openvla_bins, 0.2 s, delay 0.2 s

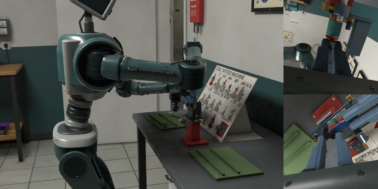R 212 23 1470, 3 98 21, 26 -21 94, 18. L 202 38 1523, 20 37 -91, 98 -7 18, 9. Base. Camera 1379, -3 -98 -22

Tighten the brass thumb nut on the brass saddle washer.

129 129 124 126 47 110 42 128 128 128 128 128 128 14 128 128 128
